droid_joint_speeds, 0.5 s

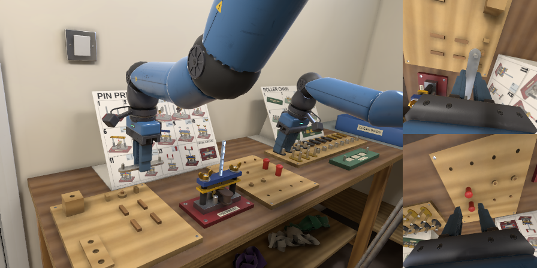R joints 13 0 96 2 -81 -10, 489 -300 917, 26 -2 -97, 5 100 0, 38. L joints -6 27 59 0 -86 -83, 590 162 911, 0 0 -100, 100 1 0, 21. Torso joints 834. Base. Camera 2 450 1204, 74 -60 -30, -61 -79 7

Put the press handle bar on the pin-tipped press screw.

[0.00, 0.00, 0.00, 0.00, 0.00, 0.00, 0.60, -0.41, -0.31, 0.95, 0.01, -0.63, 0.43, 1.00, 0.000, 0.000, 0.000, 0.000]
